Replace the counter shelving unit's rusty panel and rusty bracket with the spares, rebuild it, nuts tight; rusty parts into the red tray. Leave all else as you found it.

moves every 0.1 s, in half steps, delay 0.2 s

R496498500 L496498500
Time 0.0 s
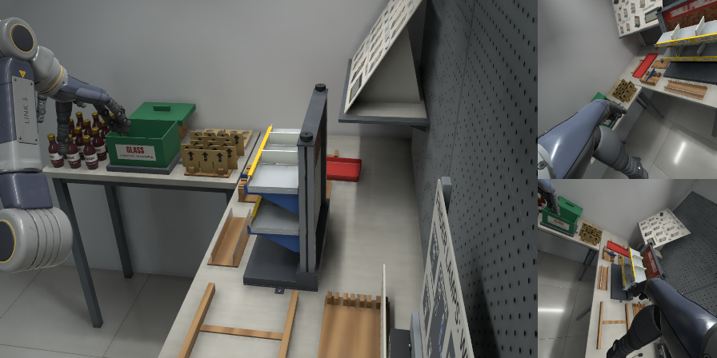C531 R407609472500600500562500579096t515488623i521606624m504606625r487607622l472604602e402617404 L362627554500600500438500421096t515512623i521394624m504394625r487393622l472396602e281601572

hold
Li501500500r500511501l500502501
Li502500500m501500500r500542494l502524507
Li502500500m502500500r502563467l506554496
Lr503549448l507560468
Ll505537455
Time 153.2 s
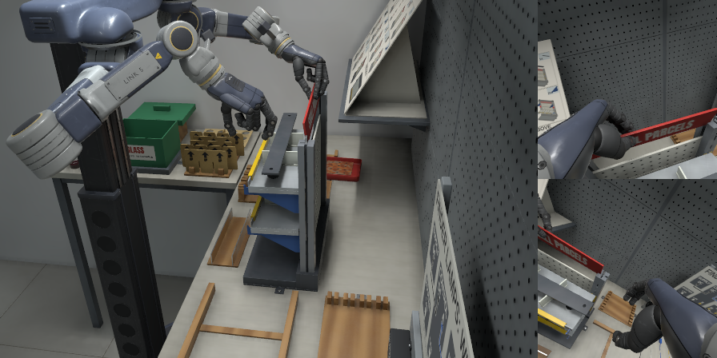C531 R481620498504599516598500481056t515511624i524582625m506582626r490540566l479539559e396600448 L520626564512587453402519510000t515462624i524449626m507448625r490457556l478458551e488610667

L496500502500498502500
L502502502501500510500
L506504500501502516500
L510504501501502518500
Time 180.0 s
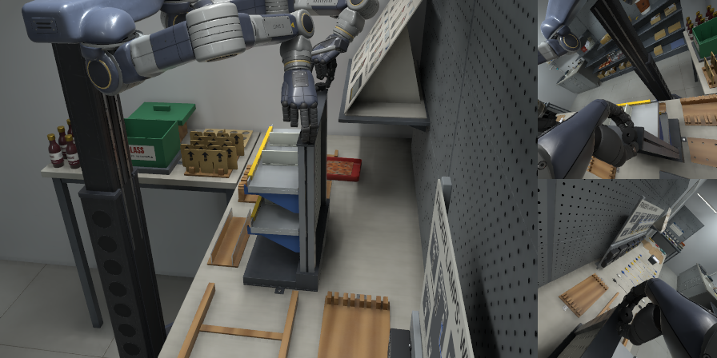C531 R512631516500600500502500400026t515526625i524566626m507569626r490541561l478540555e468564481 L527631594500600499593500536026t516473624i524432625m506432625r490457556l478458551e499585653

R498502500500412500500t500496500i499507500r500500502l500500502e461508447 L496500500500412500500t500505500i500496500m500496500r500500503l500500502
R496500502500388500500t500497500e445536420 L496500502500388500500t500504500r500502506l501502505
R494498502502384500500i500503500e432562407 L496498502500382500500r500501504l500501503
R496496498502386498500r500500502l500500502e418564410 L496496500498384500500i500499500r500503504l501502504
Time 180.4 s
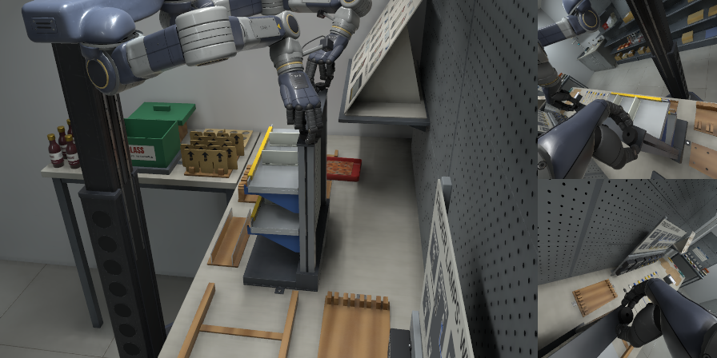C531 R512631516499600500553500415036t515522625i523573626m507572626r490541562l478540556e461567471 L527631594501600501562499578035t515478624i524428625m506428625r490458559l478459554e492585666

R498498496500390498500 L496498498498386500500r500502504l500501504e431480570
R498498496500400498500r500500502 L498498496498398500500l501501503
R498498498502412498500r500500502l501500501 L498498498498410500500l500500502e458476531
R500500500502418498500 L498500500498418500500r500499501e473492520
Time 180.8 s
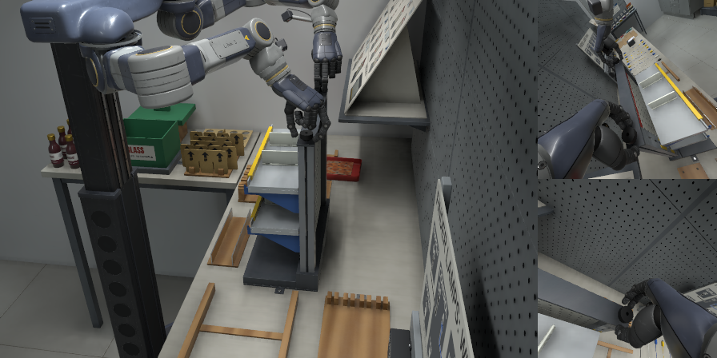C531 R511631516499600499598501481037t515521625i524573626m507572626r490541564l478540558e442577454 L527631594500600501484499599037t515479624i524427625m506428625r490460565l478461558e478579681

R500500500502422500500 L498498500498422500500r500499501e485492509
R500498500502424500500l500499501 L498498500498424500500e498494500
R500498500502424500500 L498498500500424500500e517518491
R500500498500420498500e514564505 L498498500500420500500e535542480
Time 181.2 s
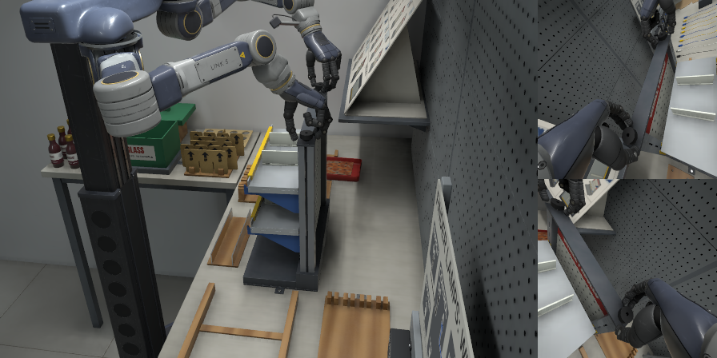C531 R511631516499600500591501541037t515521625i524573626m507572626r490541565l479540559e432586449 L527631594500600500431500572037t515479624i524427625m506428625r490460566l478461559e474577684

R500500500500414498500e537594518 L498498500500412500500e551526461
R498500500500408500500e556586532 L500500500500406500500
R496502500500398502500 L500500500502398500500
R496502500498390500500t500506500i500493500m499494500 L498500500502392500500t500496500i500505500m500505500
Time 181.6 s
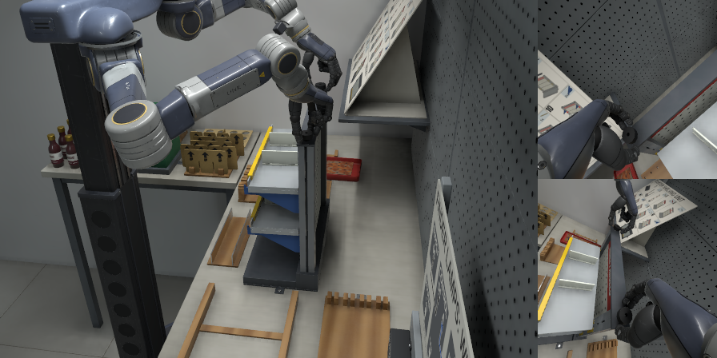C531 R512631516500600500549500587037t515521625i524573626m507572626r490541566l478539560e439602453 L527631594499600499401500516037t515479624i524427625m506428625r490460566l478461559e483581676

R498500500498386500500e589482550 L496500500502386500500e566458388
R498498502500384500500t500505500i500494500m500494500e590458558 L496500502502384502500i500505500m500505500e546430383
R496498504500382500500t500505499i500495499m500497499e582422560 L496496502504382502500t500497500i500504500m500503500e532432388
R496496502498394500500t500511497i499493498m500495498r500500498l501501498e568404559 L494496502502394502500e518450405
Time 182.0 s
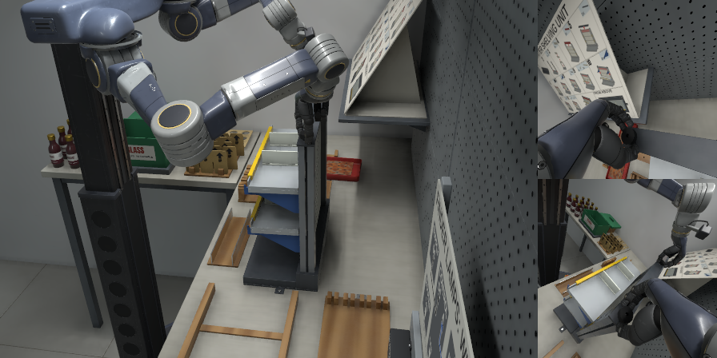C531 R512631516500600501466499594026t516526625i524567626m506567626r490541566l478539560e457600463 L527631594500600499423499437028t516475624i524432625m506432625r490460566l478461559e496571654

R498494502498438500500t499503500i500500499m500500499r500500501l501500500e539434541 L494496502502436500500t499497501m500501500
Lt500498500i499502500m500503499e503494478
Lt501487496i499507498m500508497r500500498l501500498
Rm500499500 Lt502478492i498511496m500512495r500500497
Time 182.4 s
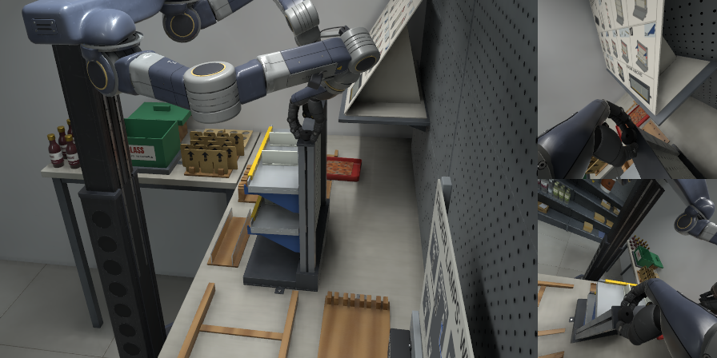C531 R512631516499600501425499566025t516527625i524567625m506566625r490541566l479539559e465587471 L527631594500600500463500407025t515474625i524434626m506433626r490460566l478461559e498564642

Rt499503499i500499500 Lt501484495i499509497m500508497r500500497l501500497
Li499510497m499509497r500500497
R496500500 Lt501486497i499509498m499508498r500500497l500500498
Rt500504499 Lt501487497r500500497l500500498
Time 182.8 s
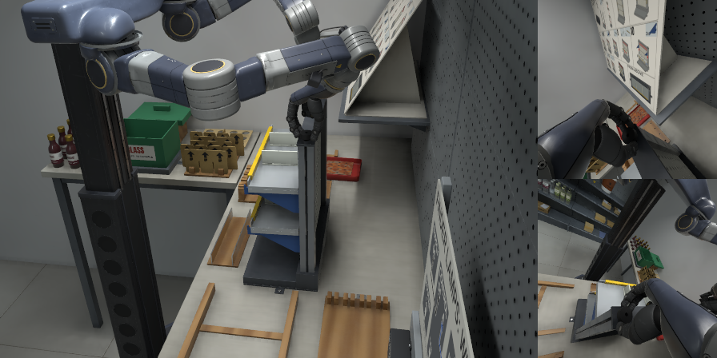C531 R512631516499600500425499566025t515527625i524566625m506566625r490541566l479539560e466586471 L527631594500600500463500407022t516472624i524435625m506435625r490460562l479461556e498564642

R496500500i500498500 L496498502t501488497i498508498m500507498r500500497l500499498
Rm500499500 Lt500491498i498506499m500505499l500499498
Rt500504499 Lt500493498i499504499m500503499r500499497l500499498
Lt500496499i499503499m500502499r500499498l500499498
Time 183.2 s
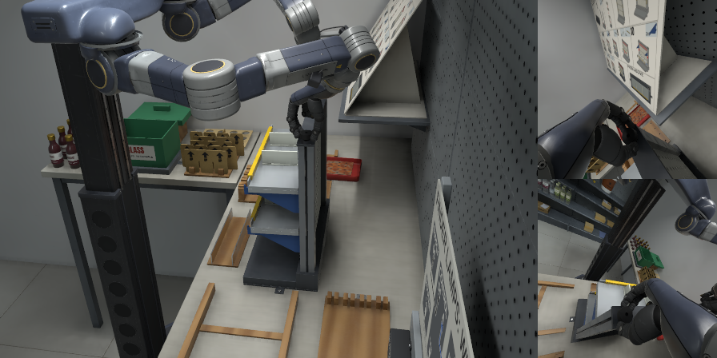C531 R512631516499600500425499567024t515527625i524566626m506566625r490541566l479539560e465586471 L527631594500600500463500407022t515472624i524435625m506435625r490460559l479460554e498564642

R496500500500530498500 L496500502500530500500t500497499i499502499m500501499r499498500l500499500
R496500500498576498500m501498501 L496500502500576500500t500498500r499499502l500500501e488518557
R496498500500606500500t501504499i499498500m501498500 L494500500498604500500t499496499l501501502e482544589
R496498502500614500500 L496500500498614500500t499491498i500505499m501503499r500500501e469552604
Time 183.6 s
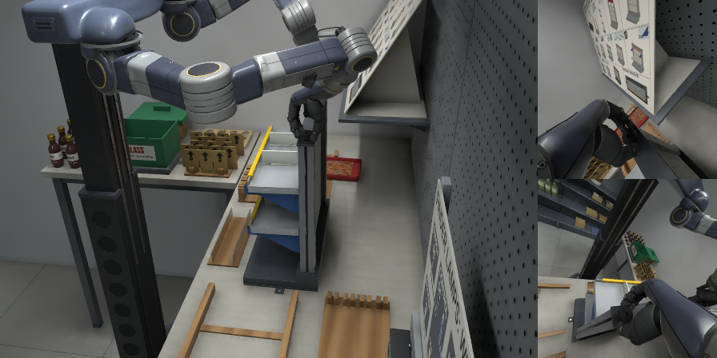C531 R512631515500600499446500584023t513528624i524566626m506566626r490541566l479539560e460588465 L527631594500600500439500421024t516474624i523435625m506435625r490458558l478459553e497565647

R496498502500614498500t503504499m500498499 L496500502500614500500t499489497i499507498m500505499r500500499l500500499e457564609
R496498502500612498500i500498499 L496500502500612500500t500488497i499508498r500499498e445570605
R498498500502604498500m499498499 L498498502498602500500t499489497l500499498
R496498502502590498500t503504499i500497499 L498498502498590498500t499491498r500499498
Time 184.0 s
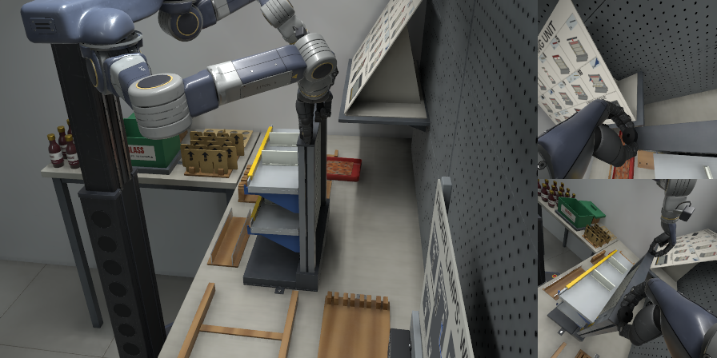C531 R512631515500600499518501598023t513528624i523566626m507566626r490541566l479539560e445587455 L527631594499600500401499483022t516472624i524435625m506435625r490458559l478459553e491574665

R496498502500582498500e462460491 L498500502498582498500i499506499l500499499e449528551
R496498502500578500500e480482497 L498500502498580500500t499493498i499505499m501503499e458494535
R496496502500576500500t503505499e496494500 L498498502498578500500t499494498e470498524
R498498502500576498500t503505500i499497499e512506503 L498498502498576500500t499495499i500504499m501502500
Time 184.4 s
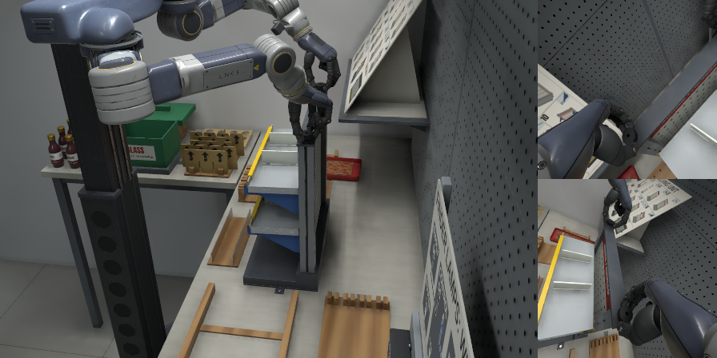C531 R512631515499600500580501560023t514528624i524566625m506566625r490541566l479539560e431578450 L527631594500600500417500555022t516472624i524435626m506435625r490457557l478458551e477582682

R498498502500580498500e534528508 L498500502498578502500t499496499i500503499m500501500r500500501l501501501
R498496502500586500500t503505500m500498499e553512518 L498498502500584502500t499495499i499504499r500501501
R500498502498590500500 L498500502500590500500t499496499i499503499r500501502
R500498502498598500500 L498500502500598500500m500502499l500500501
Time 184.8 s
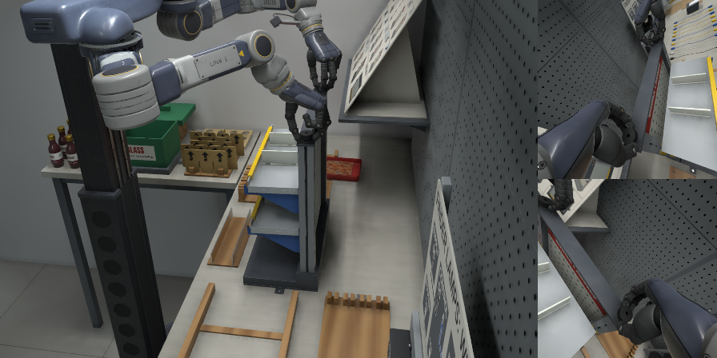C531 R511631515499600501600501503023t515528625i524566625m506566625r490541566l479539560e436581451 L527631594499600500463499593023t515473624i524435625m506434626r490458557l478459552e477591683

R498496502498606500500i499496499e598466565 L498498502500606500500t499495499i500504499e560522438
R500498502498612500500e601470577 L498500500500610500500t500494499m500503499
R498498502498614500500t502505499e592460590 L498498500500614498500t500492498i499505499m500504499r500499499
R498498500496616500500m500498500e574446593 L498498500500616498500m500503499r500499498l501500499e564474406
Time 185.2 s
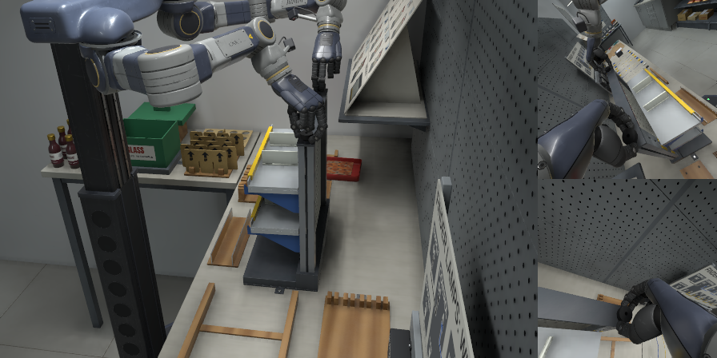C531 R512631516499600502573502432023t515528625i523566625m506565625r490541566l479539560e456574464 L527631594499600500539500592023t515473624i524435625m506435625r490458559l478459553e489596670

R498496498496612502500t502502499i500499500m500501500e556450588 L496500500500610500500t500494499i499504499l500500499e552442409
R496496500498576500500t502496499i500504500m500507500 L498498500502574500500t500498500i500502500m500501500r500501500e532440434
R496496500498534500500t502495499i500506500m500508500e516494525 L498496500502534498500t500501500i500499500m500499500r500501501l500500501e512464469
R496496500498514502500t502495499i500506500 L496498500500514498500t500502500i500498500m500498500
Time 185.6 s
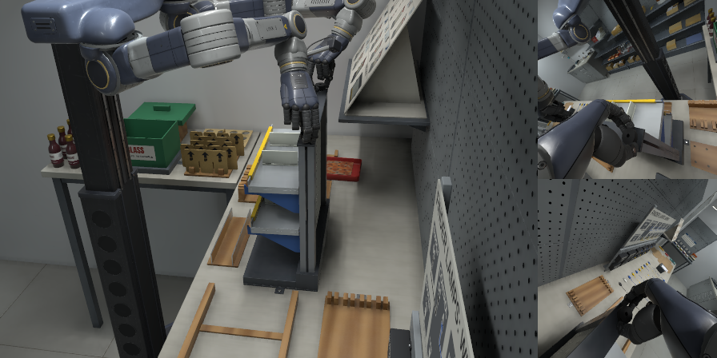C531 R512631516500600500507500400026t516526624i523567625m506567625r490541566l479539560e467566479 L527631594499600499591501541023t515473624i524435626m506435625r490458557l478459552e499587654

R496498502500504500500t499496500m500502500e501486510 L496500500500502500500t499504500i500497500m500497500r500500501e503486492
R496500502500460500500e483486485 L496500502502460500500t500504500i500496500m500496500e486490527
R498500500500412500500t498499501e464514443 L498500502502412498500t500504500i500494500m500494500r500500502l500500502
R496500500500388500500e447538418 L496500502500388498500r500500503
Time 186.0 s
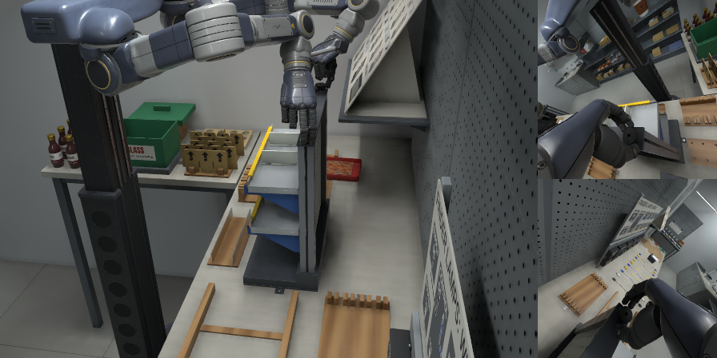C531 R512631516500600500513500401037t516521624i523573625m506573625r490541566l479539560e466563480 L527631594500600500589500546030t515477624i524431626m506431626r490458559l478459553e498584655

R494498500502384500500e432558409 L494498500498382500500r500500504l501502503
R494496500502386500500e418566410 L496496498498384500500l501502503e432498584
R496498498500388498500 L498496498498386500500r500500502l501501503
R500500496500400498500 L498496498498398500500r500500502
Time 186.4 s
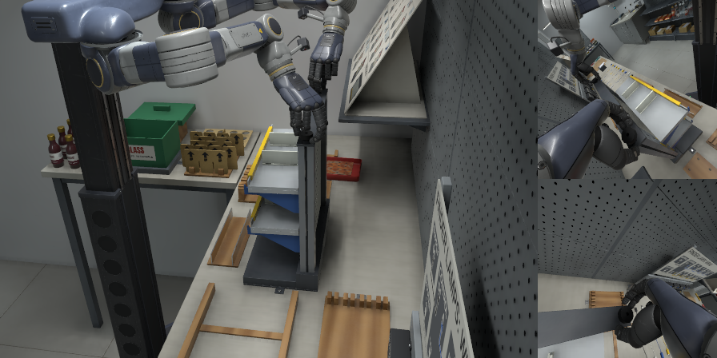C531 R511631516498600500584501445037t515521625i523573625m506573625r490541566l479539560e452574461 L527631594500600501523499597037t515479624i524427626m506427626r490458563l479461557e485583675

R500500498502412498500e425536457 L498498500498412498500l500500502e456466531
R500498500502418498500 L498500500500418498500e471484520
R500498500502422500500 L498500500498420500500r500501501e485500511
R500500500502422500500 L498498500498422500500e500504500
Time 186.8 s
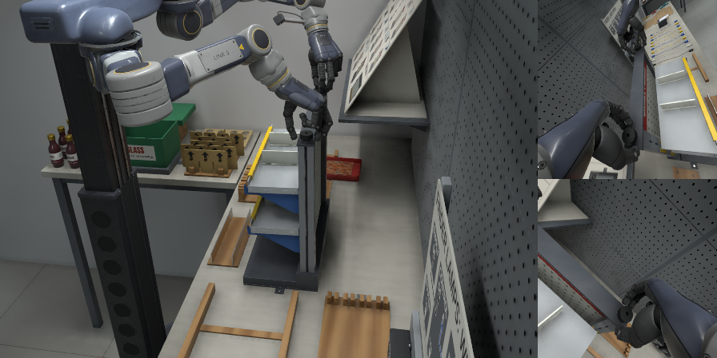C531 R511631516499600499599501513037t515521625i523573625m506573625r490541566l479539560e435582451 L527631594500600501455499589037t515479624i524427626m506427626r490458565l479461559e474577683

R498500500502422498500 L498498500500422500500r500501501e517508489
R498500498500418500500 L498498498500416500500e538530476
R498500498500412500500e537576516 L498498498500412500500e551520463
R498500500500406500500 L500500500500406500500
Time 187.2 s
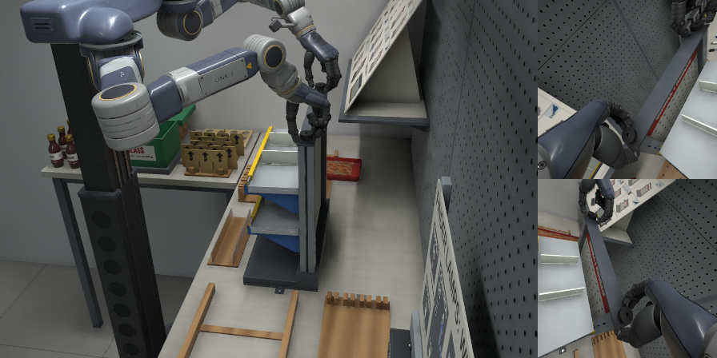C531 R511631515499600500574501567037t515521625i523573625m506573625r490541566l479539560e433591450 L526631594499600500412500547037t515479624i524427626m506427626r490460566l478461559e477580682

R498502500500398500500 L500500500502398500500
R498500500500390500500t500506500i500495500m500495500 L498498500502390500500t500496500i500506500m500506500e575472397
R498500502500386500500 L496500502502386500500e564456388
R498498502498384500500t500506500i500495500m500495500e592470562 L496500502504384502500t500496500i500506499m500506499e546436383
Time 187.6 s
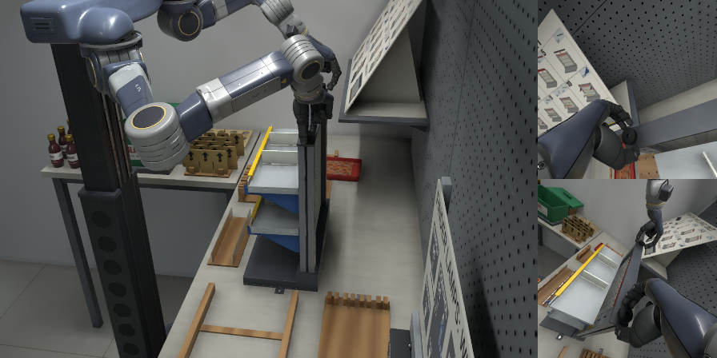C531 R512631515499600500507500600035t515522625i523572625m506572625r490541566l479539560e447601457 L527631594500600498404499473035t515478624i524428626m506428626r490460566l478461559e491577666

R496498504498382500500t500503499i500499500m500499500e586436566 L496498502502382502500t499496500e530436388
R496498502498398500500t501511497i500494499m500495498r500500498l500500498e568416561 L496496502502396500500m500502500e518458413
R498496502498442500500t501519494i499491498m500492497r500500497l500500497 L494494504502440500500t500496499i499503500m500503499
Rt501521493i499490497m500490496e513478517 Lt502486496i499508498m500508497r500500498l500500498
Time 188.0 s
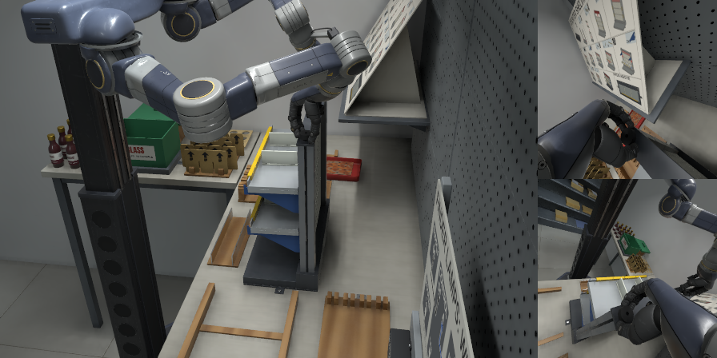C531 R512631515499600501431499572024t516528624i523567625m506567625r490541566l479539559e464589469 L527631594500600499456500410025t515474624i524434625m506433625r490460566l478461559e498565644

Rt500516495i499493498m500492497r500500497l501500497 L494498502t503476492i498512497m500513495r500500497l501500497
R494496502t499511497i499494498m500493498r500500497 Lt502479493i498510497m500511496r500500497
R494496502500514498500t499510498i499496499m500494499l501500498 L496498502500514500500t501481494m499511496r500500497l501499497
R496496500500558498500t499509498m500495499r499500497l500500498 L496498502500558500500t501484496m499510497r500500497e491502538
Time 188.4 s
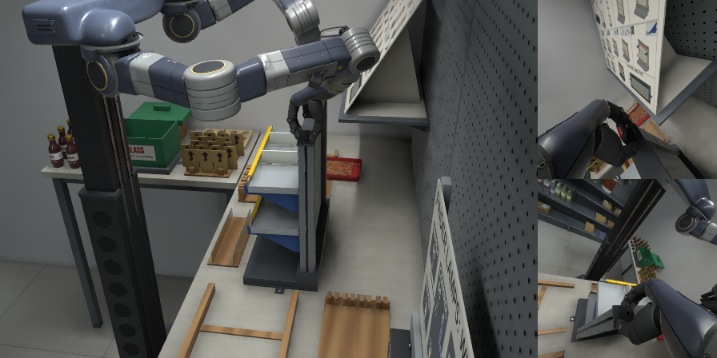C531 R512631515499600500425499566021t517530624i524565625m507567625r491540562l480539555e465587471 L527631594500600500463500407021t515471624i524436625m507434625r490460563l479461557e498565642

R496498500498598500500t499508498i500498500m499496499l500500498 L494498502500598500500t500486496i499508498m500508497r500500497l500500498e483522575
R496498502500612500500t500506498r500501497l500500498 L494498502500612500500t499489497i500506499m500507498r500500497l500500498e473542600
R496496502500616498500t501505499i500499500m500497499l500501498 L496500502500614500500t498492498i500505499m500505499l500500498e461554608
R498498502500616498500t501504499l500501499 L498500502498614500500t497495499i500504499m500504499r500499497l500499498
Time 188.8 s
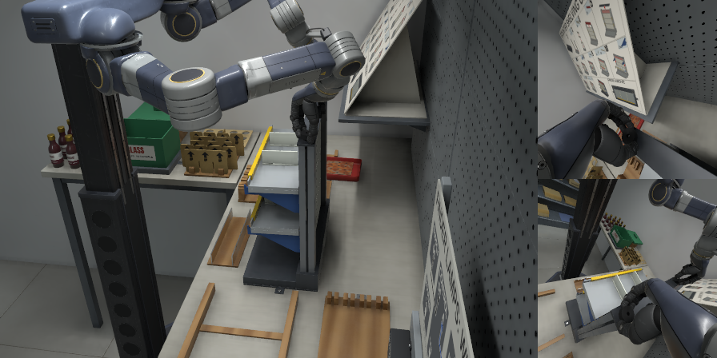C531 R511631515499600500477500597022t515529624i524565625m506567625r490540559l479539553e452587459 L527631594500600500416500446022t517472624i524436625m506434625r490460559l479460554e494569656

R500498502500612498500t501503499r499501500l500502500e420466465 L498500502498610500500t497497499i499502499m500503499r500499498
R500496502502598498500i500500499m500498499l500501501 L496500504500598500500t497498499m500502499r499498500
R498496500502584498500r500500502l500500502e456456491 L498500504498586500500t498499500i500501500r499499502l500500501e448538557
R498498500500578500500t501505499m499497499e474478494 L498500502498580500500t498498499i500503499m500503499l500500502
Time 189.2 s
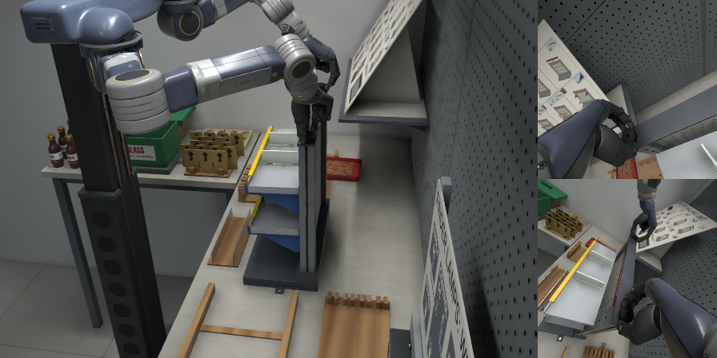C531 R511631515500600499556501583023t515528624i524565625m507567625r490542558l479541552e434580451 L527631594500600501403499523023t515472624i524435625m506434626r490459557l479459552e482579677

R498498502500578500500t501508499i499498500m499496499e492500497 L498498502498578500500t499493499i499505499m500505499r500500501
R498498502502578500500t502512497i499495499m499494498r500501499l500500499e510520501 L498500500498576500500t499491498i499506499r500500499l500500499
R500498500500578500500t502516496i499493499m500492498r500501498l500501498e528528504 L498500500498578500500t499490498m500506498r500499498l500499498
R500498500500584500500t502514496i499494499m500492497r500501497e545504515 L498500502498582502500t499493498m500504498r500499498
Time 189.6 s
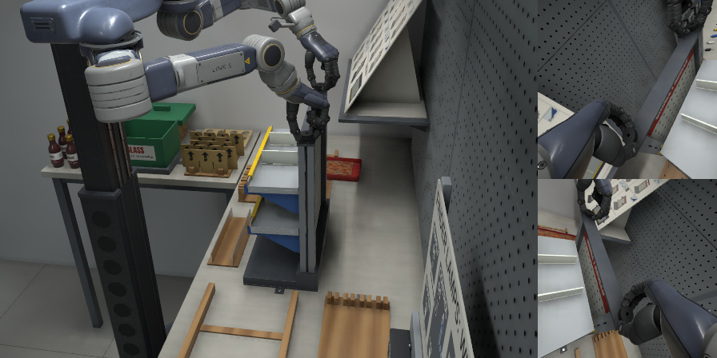C531 R511631516499600500592501538022t516529624i524566625m506567625r490542559l478540554e431579450 L527631594500600501433500574022t515472624i524435625m506434626r490458559l478459553e475587684

R500498500500588498500t502511497i499495499m500494498l500501498 L498500500498588500500t499496499i499503499m500503499r500499498e530542474
R500498500498596500500t501508498i499497499m500495498 L498498500500596500500t499498499i500502499m500502499r500501500l501500500
R500498500498604500500t500506499i500498500m500497499 L498500502500604500500t499499500m500501500r500501502l501501501e556520446
R500498500500610500500t500504499i500499500r499500501l501500501 L498500500500610500500i500502500r500501503l501501502
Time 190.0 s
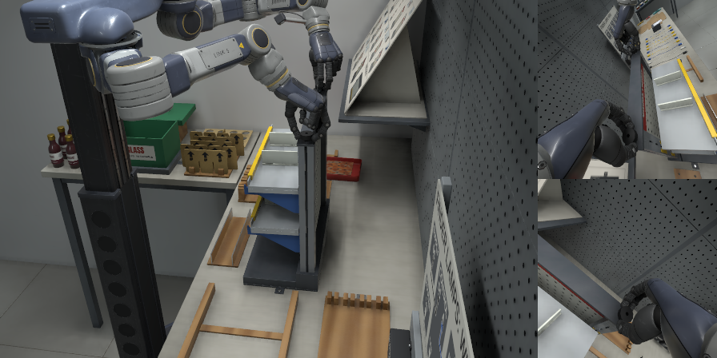C531 R511631516499600500596501473022t516529624i524565625m506566625r490543557l478542551e444576455 L527631594500600500493500600023t514473624i524435625m506434625r490457557l478458552e481596679

R498498500500614500500t501504499m500498499r500499502l501499502e593476582 L498498500500612498500t500495499i499503499m500503499e566494414
R496500500500616502500t501503499i500501500r500499503l501499503e578452591 L498500500500614498500t500493498r500499500
R496500500498616502500m500499500e560440592 L498500500500614500500t500494499m500503499e556448406
R496498500498588502500t501501500m500499500r500500501l500500501e540462569 L496498498502588500500t499498500i500502500m500501500r500500499e539434426
